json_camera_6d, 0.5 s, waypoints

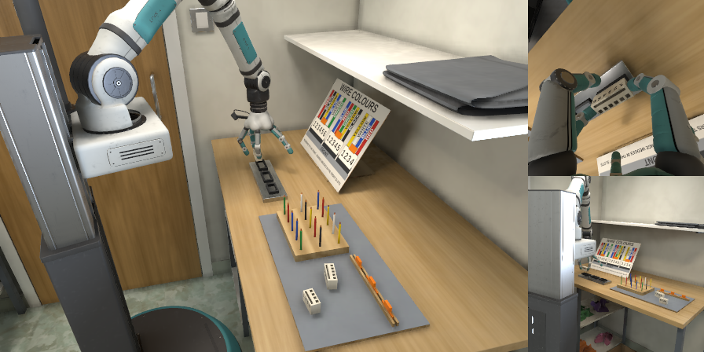R -13 -93 1324, 3 88 47, 98 -12 16, 158, tips 0 -49 146, 38 -12 147, 68 94 130, -68 94 130, -38 -12 147. Base. Camera 630, -4 -88 -48
{"arm": {"position": [-0.013, -0.093, 1.324], "rotation": [-0.200, -0.458, 0.866, 0.979, -0.125, 0.161], "gripper": 0.158, "thumb": [0.000, -0.049, 0.146], "index": [0.038, -0.012, 0.147], "middle": [0.068, 0.094, 0.130], "ring": [-0.068, 0.094, 0.130], "little": [-0.038, -0.012, 0.147]}, "base": [0.000, 0.000, 0.000]}

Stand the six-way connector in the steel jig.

{"arm": {"position": [-0.011, -0.085, 1.327], "rotation": [-0.202, -0.463, 0.863, 0.979, -0.129, 0.159], "gripper": 0.158, "thumb": [0.000, -0.049, 0.146], "index": [0.030, -0.011, 0.145], "middle": [0.069, 0.095, 0.129], "ring": [-0.069, 0.095, 0.129], "little": [-0.030, -0.012, 0.145]}, "base": [0.000, 0.000, 0.000]}
